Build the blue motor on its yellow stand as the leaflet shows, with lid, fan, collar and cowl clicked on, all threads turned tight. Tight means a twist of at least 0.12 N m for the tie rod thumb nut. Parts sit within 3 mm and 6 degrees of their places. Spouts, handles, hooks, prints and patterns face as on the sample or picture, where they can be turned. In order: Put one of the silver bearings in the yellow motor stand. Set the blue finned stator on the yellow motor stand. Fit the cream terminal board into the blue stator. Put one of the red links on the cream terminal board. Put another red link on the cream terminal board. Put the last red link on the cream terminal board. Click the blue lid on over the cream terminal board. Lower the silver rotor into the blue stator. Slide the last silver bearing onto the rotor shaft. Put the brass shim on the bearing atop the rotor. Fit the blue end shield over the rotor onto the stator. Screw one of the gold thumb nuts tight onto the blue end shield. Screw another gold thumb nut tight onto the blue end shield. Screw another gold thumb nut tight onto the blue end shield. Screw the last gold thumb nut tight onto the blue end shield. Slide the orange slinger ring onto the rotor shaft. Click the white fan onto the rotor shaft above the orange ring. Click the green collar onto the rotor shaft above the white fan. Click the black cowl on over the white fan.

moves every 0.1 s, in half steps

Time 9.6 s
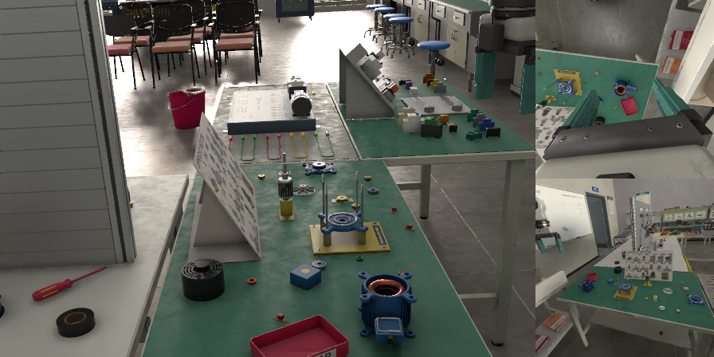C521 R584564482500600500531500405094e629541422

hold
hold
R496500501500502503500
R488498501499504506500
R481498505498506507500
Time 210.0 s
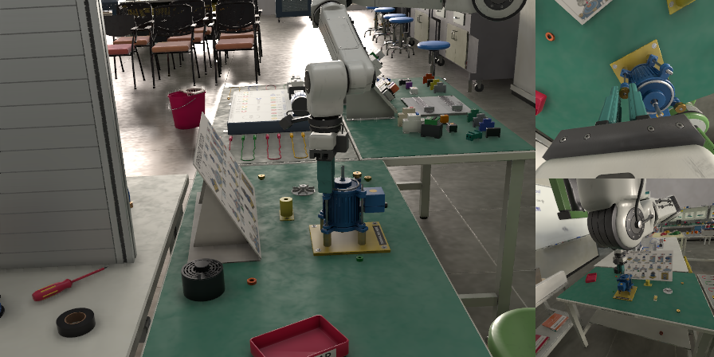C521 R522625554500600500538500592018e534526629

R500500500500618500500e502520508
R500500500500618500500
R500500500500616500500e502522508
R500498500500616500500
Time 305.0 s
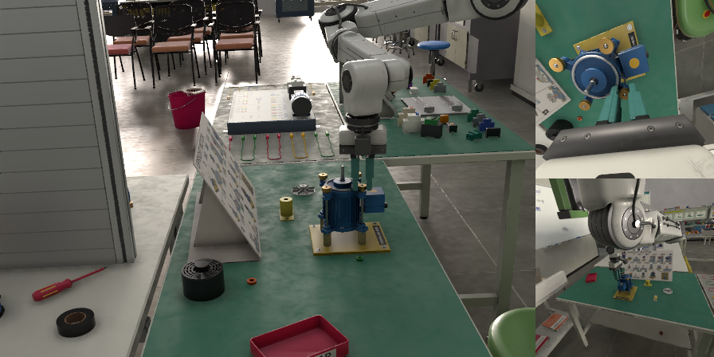C521 R541626554500600501597500477018e540553639

R498500494498618501500
R498500494498616501500e518550505
R498500494498616501500
R496500495499618502500
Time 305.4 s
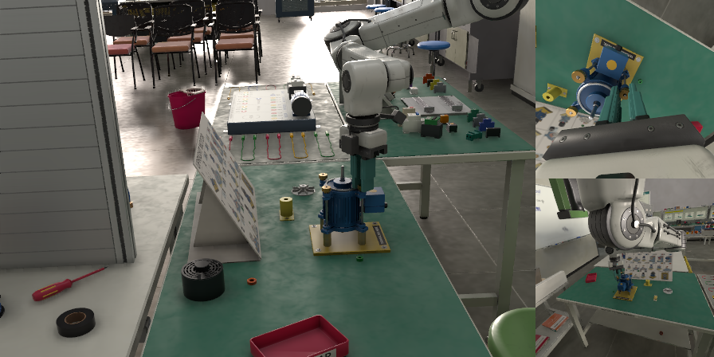C521 R541626554501600501557500418018e544563639

R496500495499618502500e523554500
R497500497499618502500
R497500497499616502500
R495500497499616502500e529556492
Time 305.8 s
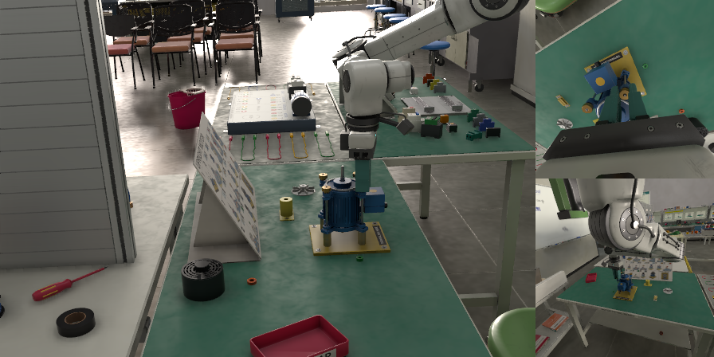C521 R541626554501600500467501406018e549575639

R496500499499618502500
R496500499499592502500e524542491
R498500499501548502500
hold
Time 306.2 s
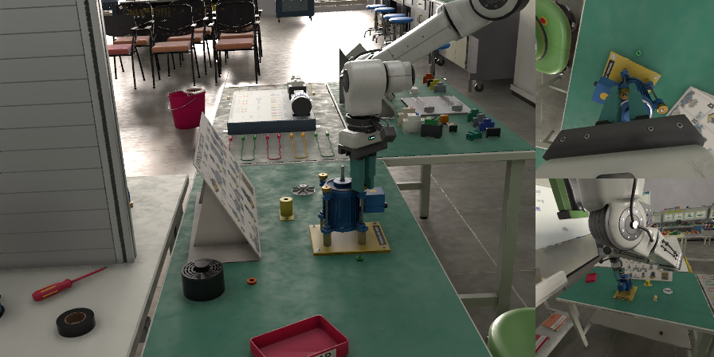C521 R541626553501600500418501443018e553583637

hold
R498500501
R498500501498500501510
R498500501498500501507
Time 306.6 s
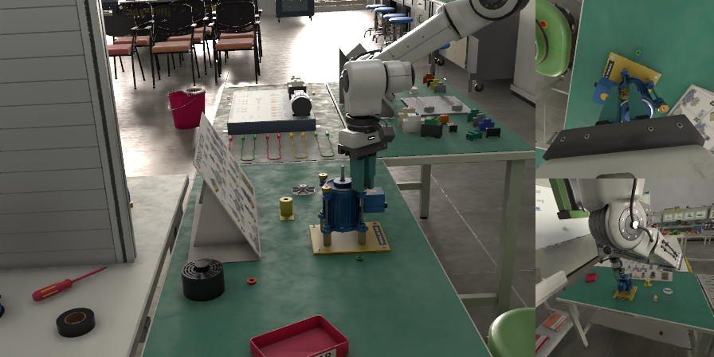C521 R541626553501600500417500444018e553583637

R498500501501498502500
hold
R500500500500492500500
R500498500500456500500
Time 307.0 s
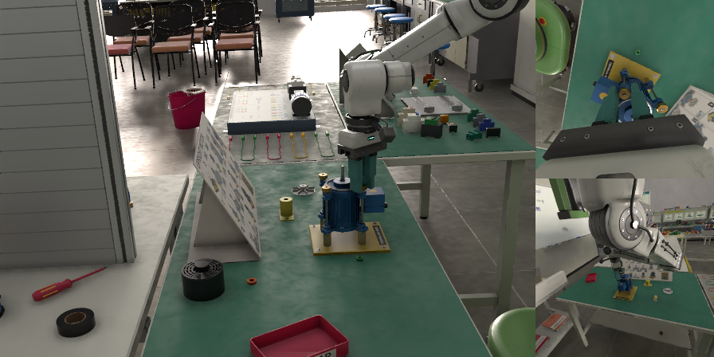C521 R541626554500600500420500440025e553583637

R500498500500416500500e476456511
R500498500500394500500
R500500500500390500500e472444510
R502500499500390500500
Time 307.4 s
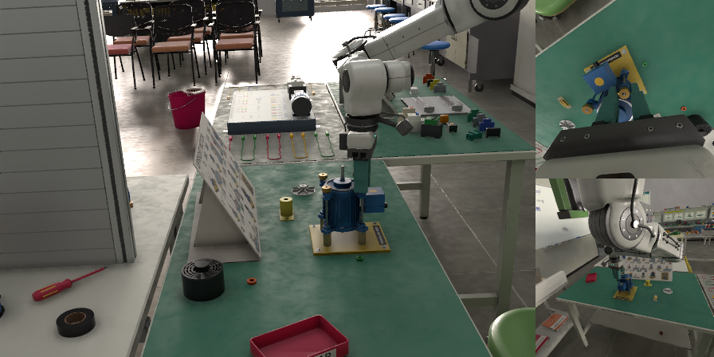C521 R541626554500600500472500404025e548573639

R500500500498390501500
R500500500498390501500e478448504
R498500501500392500500
R498500499500392500500
